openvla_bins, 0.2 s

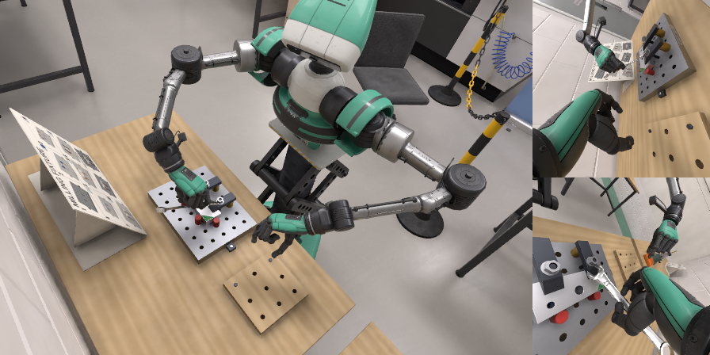R -214 88 1021, -18 84 51, 95 28 -14, 6, tips 18 32 107, 18 60 108, 6 45 63, -10 43 56, -22 41 51. L -3 183 937, -53 79 32, 82 57 -4, 32, tips 15 -14 124, 15 -79 125, 6 -44 74, -10 -40 66, -21 -39 60. Base. Camera 970, 14 -65 -75

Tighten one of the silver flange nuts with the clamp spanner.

132 135 132 129 120 119 0 128 128 128 128 128 128 128 128 128 128 128 128 128 128 128 128 128 128 128 128 128 85 128 128 128 128 128 128 128 128 128 128 128 128 128 128 128 128 128 128
